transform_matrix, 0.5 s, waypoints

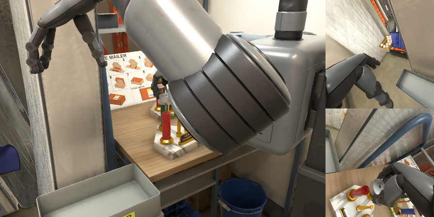R 408 68 214, 8 -14 -99, 93 36 3, 41, tips 17 17 123, 26 75 125, 6 74 124, -14 43 56. L 291 441 408, 0 -1 -100, -64 -77 1, 96, tips 17 13 122, 29 -106 123, 6 -107 125, -18 -107 121. Base. Camera -200 651 509, 68 -63 -38, -69 -73 -3
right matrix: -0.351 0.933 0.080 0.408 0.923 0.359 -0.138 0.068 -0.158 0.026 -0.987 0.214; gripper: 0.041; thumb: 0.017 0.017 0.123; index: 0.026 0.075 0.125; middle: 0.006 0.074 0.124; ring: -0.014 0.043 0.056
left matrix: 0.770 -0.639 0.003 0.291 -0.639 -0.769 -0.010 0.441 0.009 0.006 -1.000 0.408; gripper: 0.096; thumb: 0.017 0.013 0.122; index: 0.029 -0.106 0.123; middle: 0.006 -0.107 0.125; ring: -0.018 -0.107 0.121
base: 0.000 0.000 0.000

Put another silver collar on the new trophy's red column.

right matrix: -0.350 0.933 0.085 0.403 0.923 0.359 -0.139 0.076 -0.160 0.030 -0.987 0.203; gripper: 0.026; thumb: 0.020 0.036 0.120; index: 0.025 0.065 0.123; middle: 0.006 0.065 0.122; ring: -0.013 0.043 0.056
left matrix: 0.769 -0.639 0.004 0.291 -0.639 -0.769 -0.011 0.441 0.010 0.006 -1.000 0.408
